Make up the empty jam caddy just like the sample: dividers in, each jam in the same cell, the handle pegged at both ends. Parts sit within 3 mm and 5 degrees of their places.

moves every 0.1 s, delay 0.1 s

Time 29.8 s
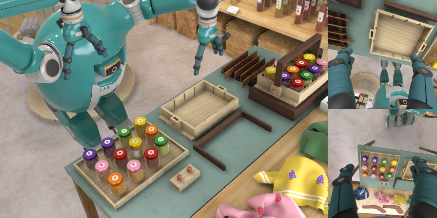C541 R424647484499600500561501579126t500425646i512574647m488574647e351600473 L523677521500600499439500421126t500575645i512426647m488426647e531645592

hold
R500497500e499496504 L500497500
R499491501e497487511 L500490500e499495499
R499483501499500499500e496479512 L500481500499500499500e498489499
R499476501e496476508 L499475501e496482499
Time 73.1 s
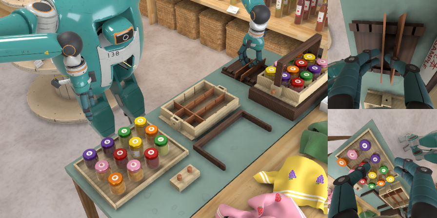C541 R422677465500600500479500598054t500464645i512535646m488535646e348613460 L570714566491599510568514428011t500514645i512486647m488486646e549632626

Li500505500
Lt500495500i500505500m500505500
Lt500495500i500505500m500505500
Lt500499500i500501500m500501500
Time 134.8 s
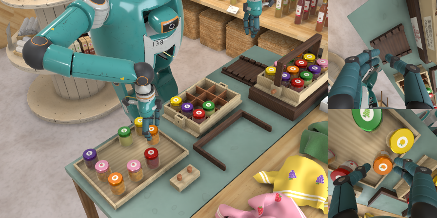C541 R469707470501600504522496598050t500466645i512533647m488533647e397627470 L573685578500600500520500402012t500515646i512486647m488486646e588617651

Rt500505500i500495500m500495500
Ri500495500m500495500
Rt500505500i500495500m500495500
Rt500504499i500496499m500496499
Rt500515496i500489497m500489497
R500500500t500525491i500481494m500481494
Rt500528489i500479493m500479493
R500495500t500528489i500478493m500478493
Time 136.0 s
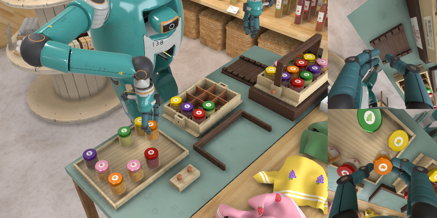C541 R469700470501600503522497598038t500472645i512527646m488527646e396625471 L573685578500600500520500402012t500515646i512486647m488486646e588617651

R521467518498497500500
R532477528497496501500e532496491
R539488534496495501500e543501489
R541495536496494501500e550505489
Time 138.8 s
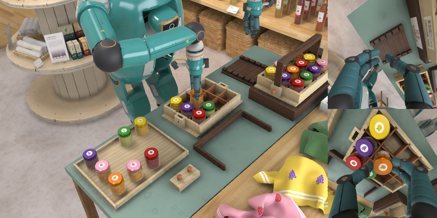C541 R510700506500600498501502600038t500472645i512527646m488527646e447633469 L573685578500600500520500402012t500515646i512486647m488486646e588617651

R499512496504500499500
R500513498502500500500
R500512500
R500509500
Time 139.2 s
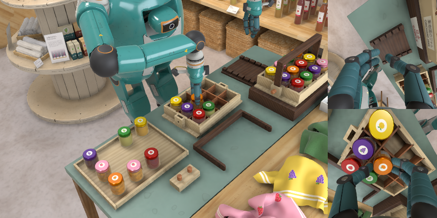C541 R510705505501600504501496600038t500472645i512527646m488527646e444637469 L573685578500600500520500402012t500515646i512486647m488486646e588617651

R500506500
R500503500e501498501
hold
hold
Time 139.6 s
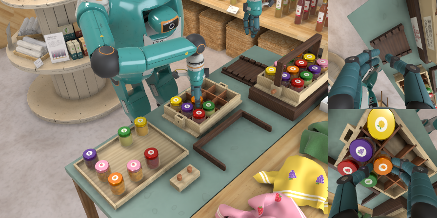C541 R510707505501600504501496600038t500472645i512527646m488527646e444638469 L573684578500600500520500402012t500515646i512486647m488486646e588617651

hold
R499501500t500521493i500483495m500483495
Rt500507498i500494499m500494499
Rt500499500i500501500m500501500
Rt500498500i500502500m500502500
Rt500497500i500503500m500503500
Rt500497500i500504500m500504500
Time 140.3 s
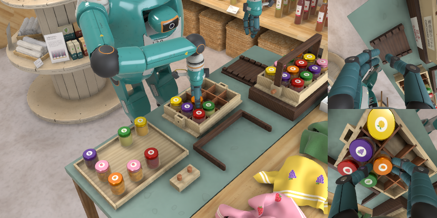C541 R510707505501600504501496600042t500470645i512529646m488529647e444638469 L573685578500600500520500402012t500515646i512486647m488486646e588617651

Rt500494500i500505500m500506500
Rt500496500
Rm500503500
hold
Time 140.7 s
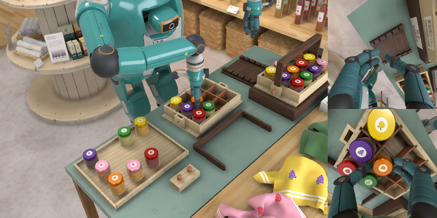C541 R510707505501600504501496600052t500465645i512534646m488535646e444638469 L573685578500600500520500402012t500515646i512486647m488486646e588617651

R500498500
R499492499
R497485495
R489484484500501500500
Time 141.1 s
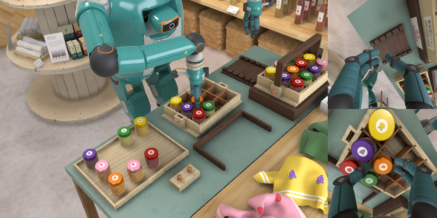C541 R509705505501600504501496600053t500465645i512534646m488535646e444637469 L573685578500600500520500402012t500515646i512486647m488486646e588617651

R480487473500502500500t500499501
R472491464500502500500
R469494460500502500500
R468497458500503500500
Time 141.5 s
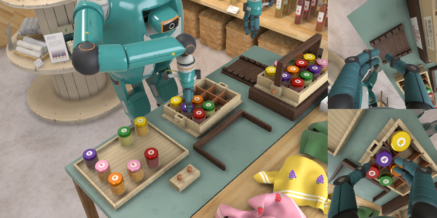C541 R500700492501600503504496600054t500464646i512534646m488535646e432633467 L573685578500600500520500402012t500515646i512486647m488486646e588617651

R467499457500503501500
R467500457500503501500e464490503
R467500457500503500500e466489505
R467500457500503500500
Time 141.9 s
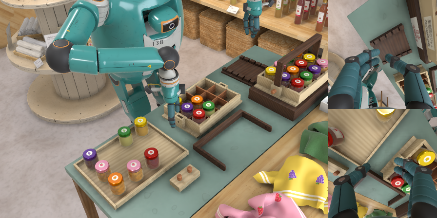C541 R486699473501600504508496600054t500464646i512534646m488535646e415629467 L573685578500600500520500402012t500515646i512486647m488486646e588617651

R467500457500503501500
R467500457
R467500457499502500500
R467500457499503500500
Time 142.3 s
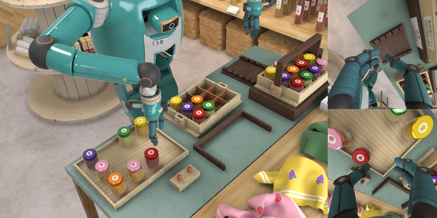C541 R472699454501600504512496599054t500464646i512534646m488535646e402626469 L573685578500600500520500402012t500515646i512486647m488486646e588617651

R468500458500503500500
R471500463500503500500
R476500469
R482500477499501501500e498497501
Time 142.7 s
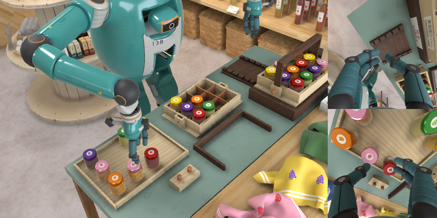C541 R460699437501600504516495599054t500464646i512534646m488535646e396626471 L573685578500600500520500402012t500515646i512486647m488486646e588617651

R488500485499501501500
R495499492
hold
R500500500
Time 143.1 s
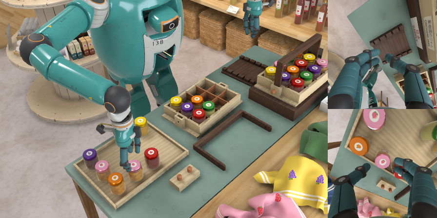C541 R455699431501600504517496598054t500464646i512534646m488535646e396625471 L573685578500600500520500402012t500515646i512486647m488486646e588617651

hold
R500501500
R501505501
R502510501
R502514501
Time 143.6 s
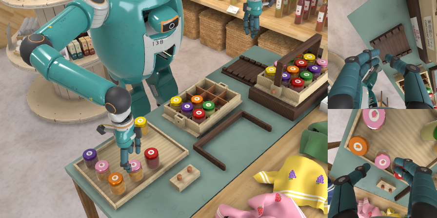C541 R456701431501600504517496598054t500464646i512534646m488535646e396625471 L573685578500600500520500402012t500515646i512486647m488486646e588617651

R502516500
R501514500
R500510500
R500505500
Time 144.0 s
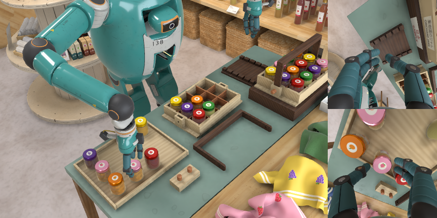C541 R456707432501600504517496598054t500464646i512534646m488535646e397628470 L573685578500600500520500402012t500515646i512486647m488486646e588617651

R500502500
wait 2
Rt500504500i500496500m500496500
Rt500505500i500495500m500495500
Rt500505500
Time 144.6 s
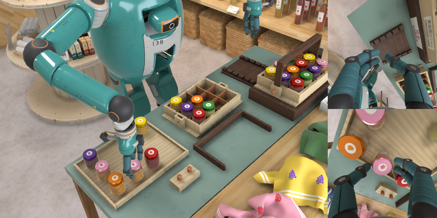C541 R456708432501600504517496598051t500465646i512533646m488534647e397629470 L573685578500600500520500402012t500515646i512486647m488486646e588617651

Rt500505500i500495500m500495500
Rt500506500i500495500m500495500
Rt500501500m500495500
Ri500501500m500499500
Rt500512496i500493498m500493498
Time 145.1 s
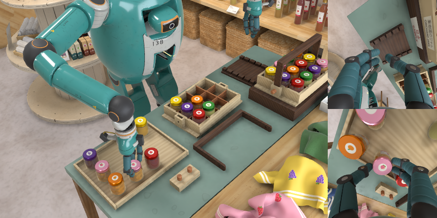C541 R456708432501600504517496598042t500469646i512528647m488528647e397629470 L573685578500600500520500402012t500515646i512486647m488486646e588617651

Rt500523492i500485496m500485496
Rt500530488i500478493m500479493
R500498500t500528489
R500491500i500478493m500478493
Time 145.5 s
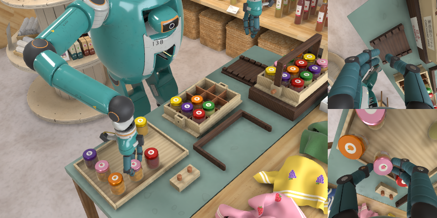C541 R456708432501600504517496598038t500472645i512528646m488527646e397629470 L573685578500600500520500402012t500515646i512486647m488486646e588617651

R501481500t500527490
R501468501
R502461504
R510465519500499500500
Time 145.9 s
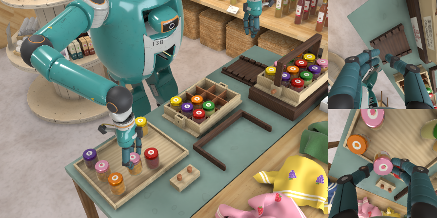C541 R456698432501600503517497598038t500473645i512528646m488527646e396626471 L573685578500600500520500402012t500515646i512486647m488486646e588617651

R520475536499498500500e496487503
R525485545498498500500e501489501
R527492548498498500500
R527496550498497500500
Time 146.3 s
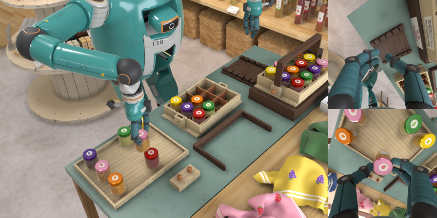C541 R464688447501600501515499599038t500473645i512528646m488527646e395620472 L573685578500600500520500402012t500515646i512486647m488486646e588617651

R527499550498497501500
R528500550498498501500
R528500550498498500500
R527499550498497500500e530502492
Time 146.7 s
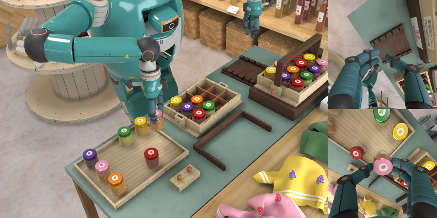C541 R476688469499600497511503599038t500473645i512528646m488527646e401621470 L573685578500600500520500402012t500515646i512486647m488486646e588617651

R527499550498497500500e536502492
R527500550498497500500e542504493
R527500550498497500500
R526501549498498501500
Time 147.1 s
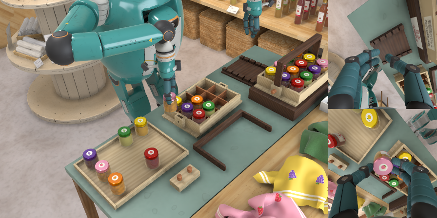C541 R487688491500600492506508600038t500473645i512528646m488527646e416623467 L573685578500600500520500402012t500515646i512486647m488486646e588617651

R526502548498498501500
R523504544498498500500
R520505538499498500500
R515504528499498500500
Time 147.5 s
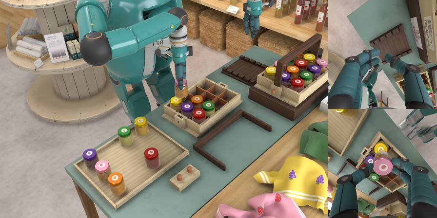C541 R497689511499599489503511599038t500473645i512528646m488527646e439626468 L573685578500600500520500402012t500515646i512486647m488486646e588617651

R509503518
R504501509
R502500503
hold
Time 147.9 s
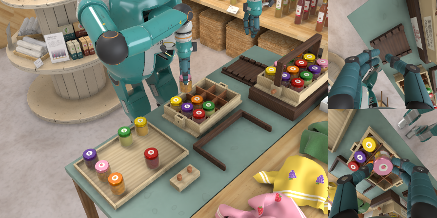C541 R500690518499599488502512599038t500473645i512528646m488527646e450628471 L573685578500600500520500402012t500515646i512486647m488486646e588617651

R500500500
hold
R499505499499499499500
R498510498
R499514498
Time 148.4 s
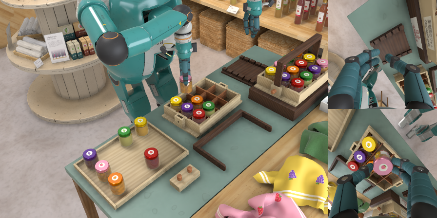C541 R500692517500599487501513599038t500473645i512528646m488527646e450628471 L573685578500600500520500402012t500515646i512486647m488486646e588617651

R500515499
R500514500
R500510500
R500506502
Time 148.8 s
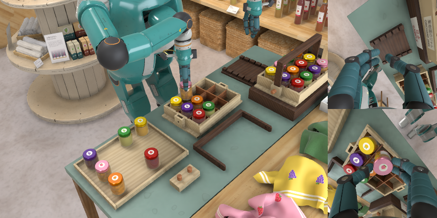C541 R500698517500599487501513599038t500473645i512528646m488527646e450632470 L573685578500600500520500402012t500515646i512486647m488486646e588617651

R500502502501500499500
R500501499504500499500
R499501496508500500500
R499503494510500500500
